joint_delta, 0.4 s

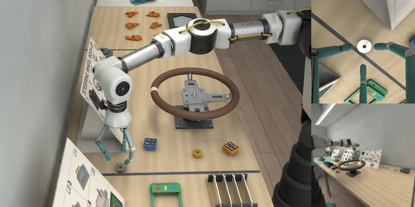R joints 90 0 -104 32 -79 82 22, 699 42 63, 0 0 -100, -99 -17 0, 56, tips 0 -34 200, 30 17 200, -30 17 199. Torso joints 378. Base. Camera 675 1003 957, -8 -81 -58, -100 8 2

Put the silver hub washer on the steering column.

R483501496499495484499500t500500499i500500500m500500500 B500500500
